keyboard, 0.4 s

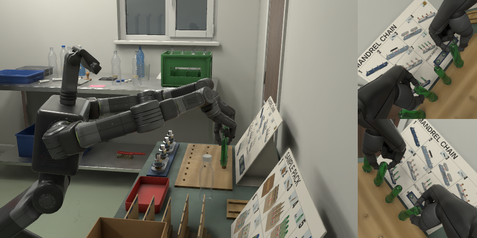R 192 501 1428, 1 100 0, 98 -1 22, 10, tips 15 28 124, 16 61 126, 7 44 68, -10 40 60, -21 40 55. L 214 500 1584, 5 100 -2, -89 5 46, 8, tips 15 -30 124, 16 -63 126, 7 -44 67, -10 -41 60, -21 -40 54. Base. Camera 1475, 0 27 96, 100 -1 0

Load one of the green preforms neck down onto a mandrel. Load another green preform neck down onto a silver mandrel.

R> a71 r30 w15 q6 x10 middle 0 0 -4 ring 0 1 -1 little -1 1 -3 L> a70 r29 w27 q9 x8 middle 0 0 -3 ring 0 -1 -2 little 0 -1 -2
